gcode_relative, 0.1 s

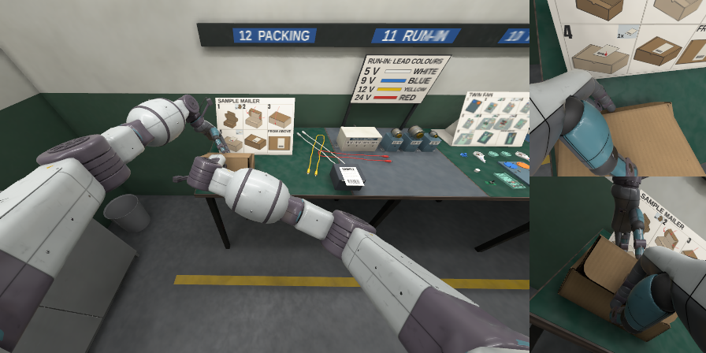R 727 194 91, 24 -1 -97, 97 -2 24, 0, tips 21 48 152, 26 65 155, 9 55 86. L 884 192 111, -59 -56 -59, -72 2 70, 64, tips 21 0 153, 21 -116 155, 8 -54 93. Base. Head 0 46. Camera 195 0 646, 70 0 -72, 0 -100 0

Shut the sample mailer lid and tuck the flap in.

T1 G91 G1 X2.1 Y0.0 Z-0.4 A0.0 B1.5 C0.0 S0.0
T2 G91 G1 X0.0 Y0.0 Z0.0 A0.0 B0.0 C0.0 S64.1
